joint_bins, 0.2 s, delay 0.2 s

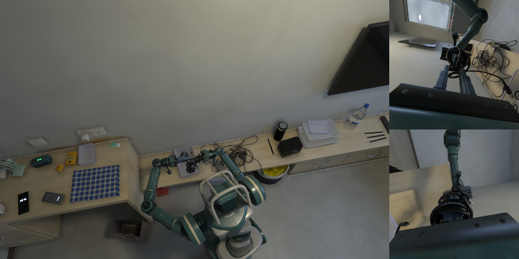R joints 18 10 -9 106 97 -68 -152, 459 -23 327, 17 98 9, -9 -7 99, 0. L joints 74 32 -79 72 -19 71 -3, 487 6 338, -34 -93 -10, 8 8 -99, 25. Torso joints 156. Base. Camera -224 236 1998, 46 -21 -86, -51 -86 -7

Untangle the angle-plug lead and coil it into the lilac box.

128 128 128 128 128 128 128 0 128 128 128 128 128 128 128 139 128 128 128 128
